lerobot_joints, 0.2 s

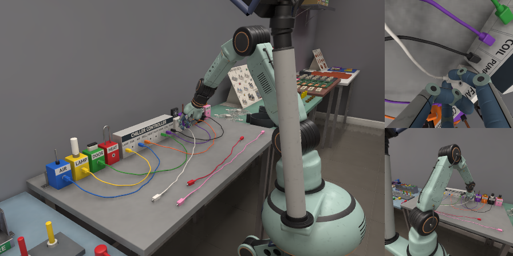R joints 20 18 106 36 20 -47, 545 -161 867, 49 -2 -87, 87 -5 49, 19, tips 0 29 102, 11 1 143, -12 2 144. Torso joints 149. Base. Camera -253 933 1354, 53 -77 -34, -82 -57 1
{"j1.pos": 19.7, "j2.pos": 18.1, "j3.pos": 106.4, "j4.pos": 36.5, "j5.pos": 19.5, "j6.pos": -47.0, "grip.pos": 13, "thumb_x.pos": 0.0, "thumb_y.pos": 28.6, "thumb_z.pos": 102.0, "index_x.pos": 11.1, "index_y.pos": 1.3, "index_z.pos": 143.4, "middle_x.pos": -12.1, "middle_y.pos": 2.0, "middle_z.pos": 143.7, "t1.pos": 149.1, "forward.pos": 0.0, "left.pos": 0.0, "turn_left.pos": 0.0}

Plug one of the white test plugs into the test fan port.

{"j1.pos": 20.2, "j2.pos": 19.0, "j3.pos": 104.5, "j4.pos": 32.1, "j5.pos": 20.2, "j6.pos": -42.0, "grip.pos": 11, "thumb_x.pos": 0.0, "thumb_y.pos": 28.6, "thumb_z.pos": 101.9, "index_x.pos": -9.3, "index_y.pos": 0.0, "index_z.pos": 132.5, "middle_x.pos": 8.7, "middle_y.pos": -0.1, "middle_z.pos": 132.8, "t1.pos": 149.1, "forward.pos": 0.0, "left.pos": 0.0, "turn_left.pos": 0.0}
